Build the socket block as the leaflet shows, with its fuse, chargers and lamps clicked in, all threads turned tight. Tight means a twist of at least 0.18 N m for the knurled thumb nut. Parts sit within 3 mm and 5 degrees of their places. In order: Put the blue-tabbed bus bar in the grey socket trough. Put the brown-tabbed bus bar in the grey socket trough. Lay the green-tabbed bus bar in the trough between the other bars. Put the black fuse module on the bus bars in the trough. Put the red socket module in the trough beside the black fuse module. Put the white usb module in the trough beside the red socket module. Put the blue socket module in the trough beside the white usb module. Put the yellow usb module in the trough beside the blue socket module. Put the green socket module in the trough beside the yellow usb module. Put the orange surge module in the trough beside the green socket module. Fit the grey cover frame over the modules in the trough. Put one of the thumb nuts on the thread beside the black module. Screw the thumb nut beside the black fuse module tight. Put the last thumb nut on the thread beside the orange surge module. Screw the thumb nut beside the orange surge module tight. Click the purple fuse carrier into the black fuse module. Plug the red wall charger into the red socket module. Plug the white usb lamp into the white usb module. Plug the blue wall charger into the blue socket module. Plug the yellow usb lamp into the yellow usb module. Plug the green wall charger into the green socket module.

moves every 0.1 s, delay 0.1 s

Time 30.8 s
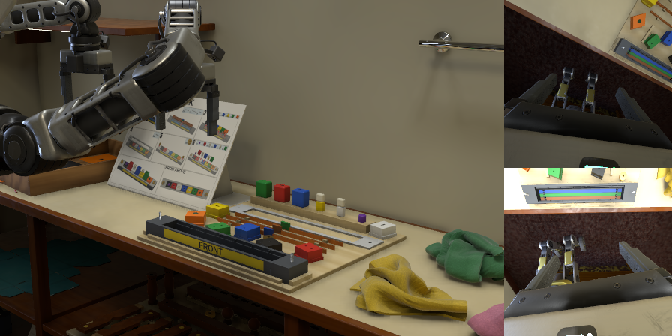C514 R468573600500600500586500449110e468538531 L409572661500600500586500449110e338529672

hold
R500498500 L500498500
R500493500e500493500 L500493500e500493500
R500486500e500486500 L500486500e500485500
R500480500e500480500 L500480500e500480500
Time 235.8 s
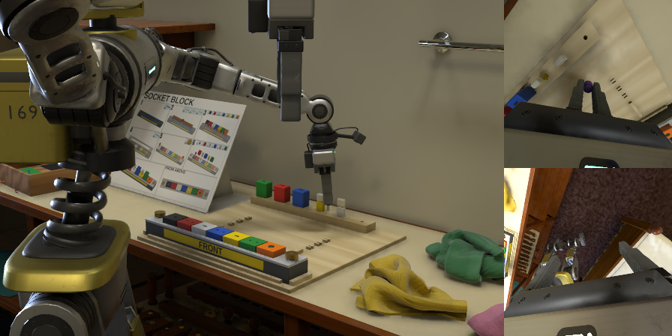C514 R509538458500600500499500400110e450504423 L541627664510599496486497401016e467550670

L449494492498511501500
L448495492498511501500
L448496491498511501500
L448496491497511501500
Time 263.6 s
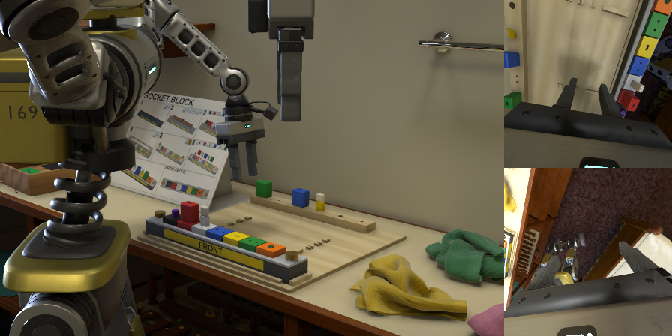C514 R509539458500600500499500400110e450504423 L498612662509599491431500427041e436509669

L534512539505500505500
L534515539506500505500
L534516540506500505500
L534517541506499505500
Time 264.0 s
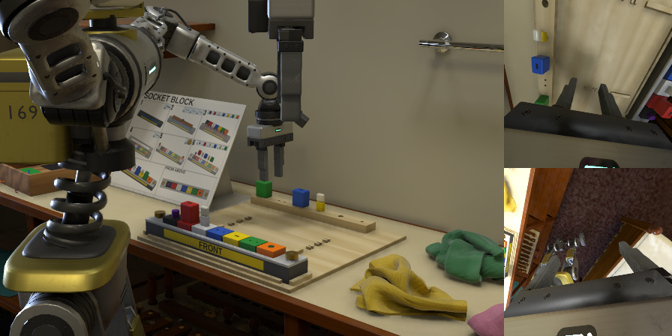C514 R509539458500600500499500400110e450504423 L515618681500600499431499428041e448536675

L533516540506499505500
L532515538506500505500
L527513529505500504500
L518511519504500502500
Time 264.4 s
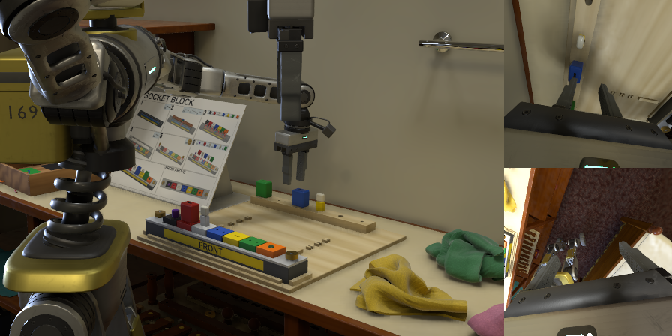C514 R509539458500600500499500400110e450504423 L528625696493600504432498427041e465559669

L509506511503501501500
hold
hold
L501500501
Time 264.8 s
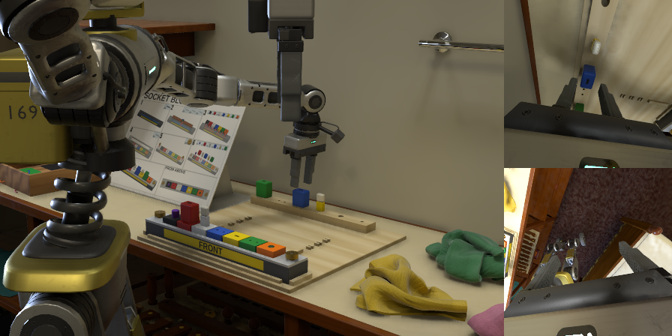C514 R509539458500600500499500400110e450504423 L530626699492599506431499427041e470560666

hold
hold
Le500494502
hold
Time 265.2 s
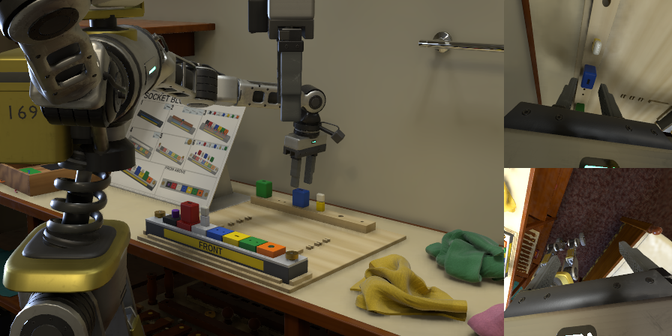C514 R509539458500600500499500400110e450504423 L531627699492599507431499427041e470560667

Le500491503
Le500489503
hold
Le502490502
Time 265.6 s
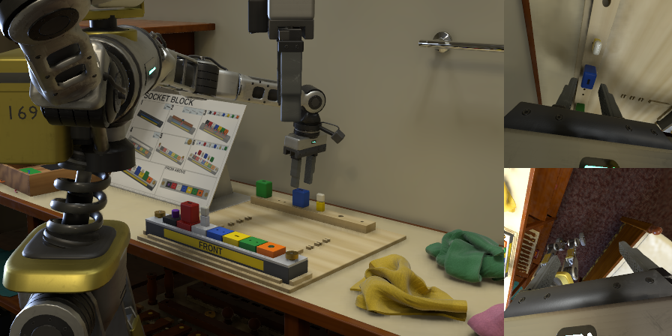C514 R509538458500600500499500400110e450504423 L531626699492599507431500427041e470556668

L500500500
hold
hold
L500508500500498500500
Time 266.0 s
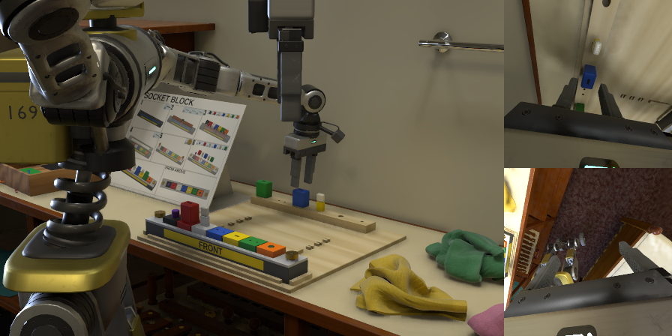C514 R509539458500600500499500400110e450504423 L531626699492599507431500427041e470554668

L500516500500497500500
L500522499
L500523500
L500517500
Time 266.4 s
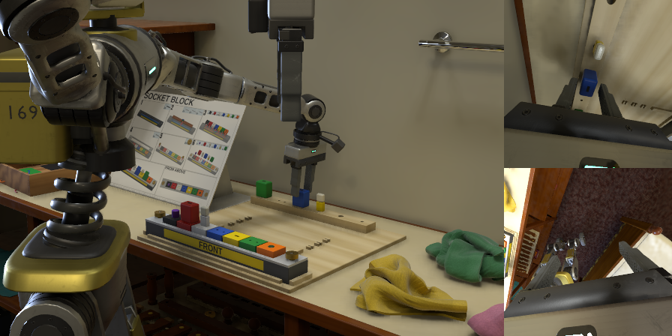C514 R509539458500600500499500400110e450504423 L531634699492599507433500425041e472557667

L500510500
L500504500
hold
hold
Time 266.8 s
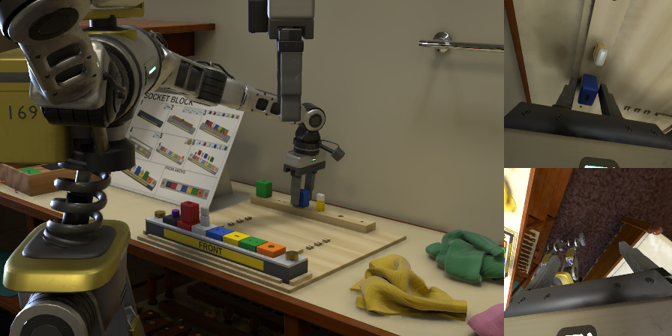C514 R509539458500600500499500400110e450504423 L531638699492599507433500426041e474559665

L500500500500500499460
hold
hold
hold
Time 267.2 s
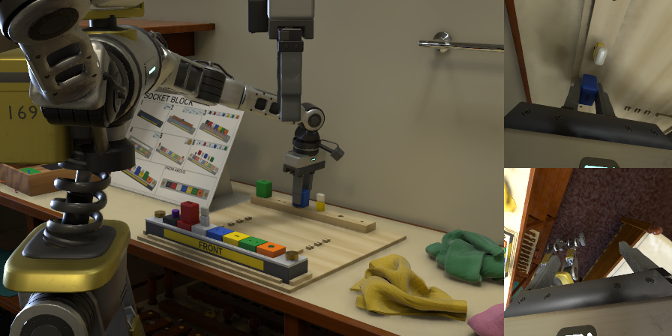C514 R509539458500600500499500400110e450504423 L531638699493599507433500426025e473559665

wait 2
L500496500
L500492500
L500488500
L500487499
L496486494500500501500e493488507
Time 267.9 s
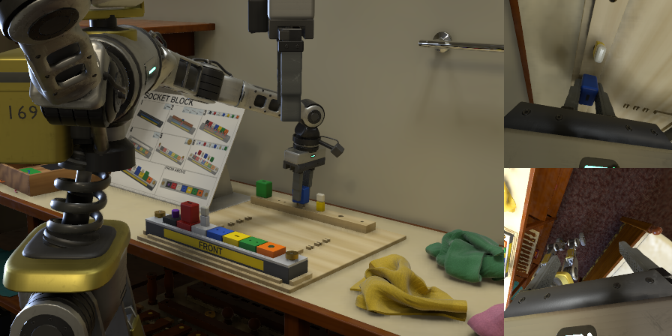C514 R509539458500600500499500400110e450504423 L531634699493599507433500426025e471557667

L492486487
L484487475498500501500
L477489464497500502500
L473490458497500503500
